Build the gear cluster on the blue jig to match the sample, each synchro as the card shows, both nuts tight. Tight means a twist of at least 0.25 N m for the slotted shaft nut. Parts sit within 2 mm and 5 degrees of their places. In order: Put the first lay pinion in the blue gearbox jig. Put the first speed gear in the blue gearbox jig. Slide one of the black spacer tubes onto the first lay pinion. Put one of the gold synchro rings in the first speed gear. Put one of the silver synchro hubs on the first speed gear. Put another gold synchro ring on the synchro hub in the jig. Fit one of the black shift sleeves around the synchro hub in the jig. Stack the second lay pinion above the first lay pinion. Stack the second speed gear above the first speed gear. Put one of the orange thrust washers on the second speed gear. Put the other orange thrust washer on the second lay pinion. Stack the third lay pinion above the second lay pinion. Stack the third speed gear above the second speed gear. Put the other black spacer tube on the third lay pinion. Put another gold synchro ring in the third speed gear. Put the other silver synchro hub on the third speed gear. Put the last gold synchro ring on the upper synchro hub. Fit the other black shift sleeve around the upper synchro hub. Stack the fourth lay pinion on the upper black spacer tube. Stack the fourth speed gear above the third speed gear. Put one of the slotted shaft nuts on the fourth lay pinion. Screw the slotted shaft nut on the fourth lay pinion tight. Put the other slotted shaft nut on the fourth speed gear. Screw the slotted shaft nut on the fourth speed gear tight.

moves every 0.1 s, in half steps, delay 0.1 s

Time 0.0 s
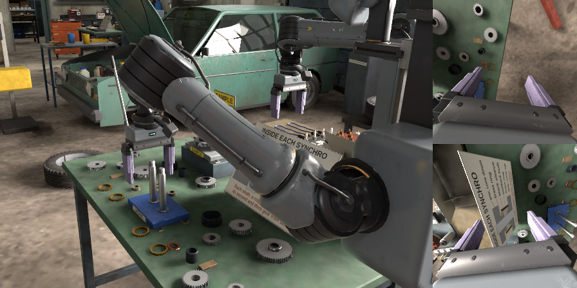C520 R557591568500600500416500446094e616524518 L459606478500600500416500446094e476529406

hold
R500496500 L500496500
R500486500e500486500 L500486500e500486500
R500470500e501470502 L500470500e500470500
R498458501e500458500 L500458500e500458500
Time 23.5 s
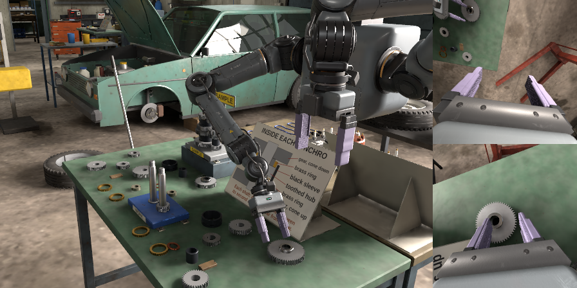C520 R546670509525576441408500461058e487578602 L550574435500600500555500417094e623497452

R502514499
R504526500
R504528500
R500524500
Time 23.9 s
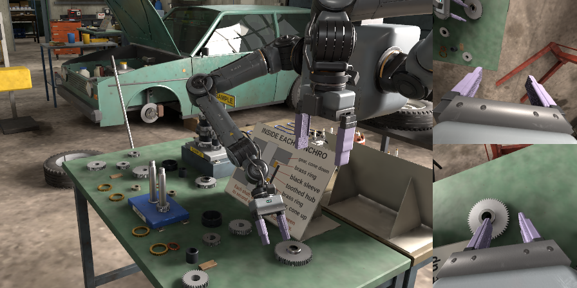C520 R546672509525576441408500461058e488580602 L550574435500600500555500417094e623497452

R500512500
hold
hold
R500500500500500500460
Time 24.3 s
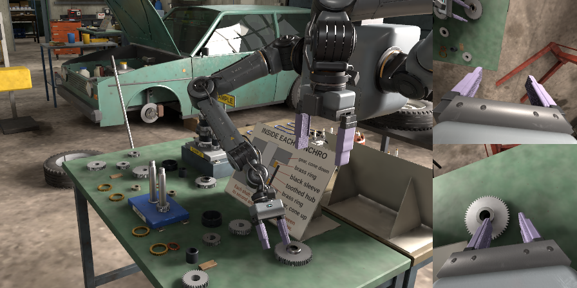C520 R546675509525576441408500461058e489582601 L550574435500600500555500417094e623497452

R500500500500500500460
R500500500500500500460
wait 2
R500500500500500500460
R498500501500500500472
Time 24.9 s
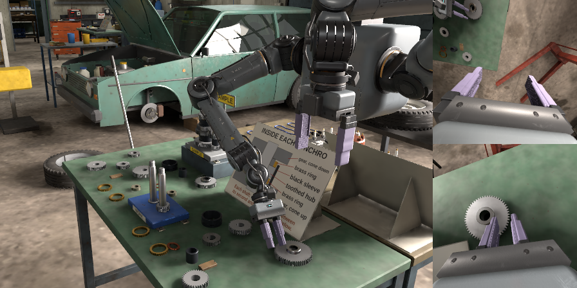C520 R546675509525576441408500461021e489582601 L550574435500600500555500417094e623497452

hold
R500500500
hold
hold
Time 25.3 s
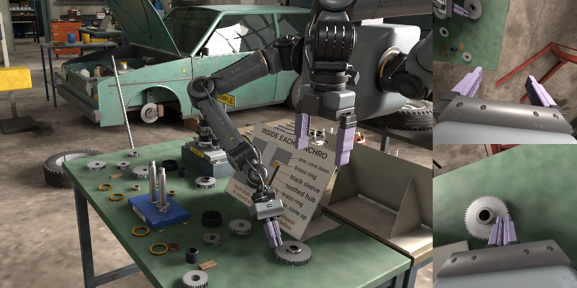C520 R546675509525576440408500461000e488582601 L550574435500600500555500417094e623497452

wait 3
R500500500500500500540
R500500500500500500540
R500500500500500500540
R500500500500500500540
R500500500500500500540
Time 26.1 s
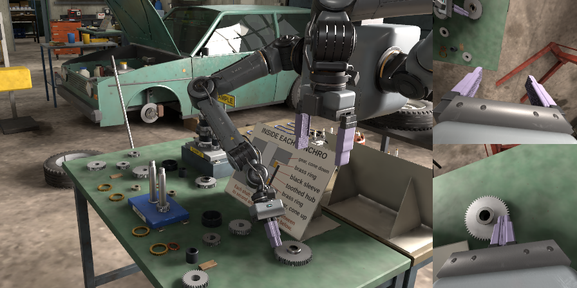C520 R546675509525576441408500461008e488582601 L550574435500600500555500417094e623497452

R500500500500500500540
R500500500500500500529
hold
hold
